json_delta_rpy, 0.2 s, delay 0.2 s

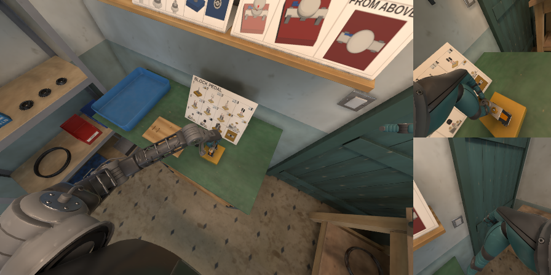R 539 -258 612, 49 29 -82, 50 -87 0, 96, tips 15 -12 123, 21 106 124, 4 106 125, -13 107 122. L 492 150 144, 0 -1 -100, -87 49 -1, 9, tips 15 -30 124, 15 -64 125, 7 -43 72, -10 -40 65. Base. Head 31 64. Camera 213 31 845, 38 22 -90, 51 -86 0

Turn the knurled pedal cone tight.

{"left": {"middle": {"middle_x": -0.9, "middle_y": -0.9, "middle_z": 0.8}}}
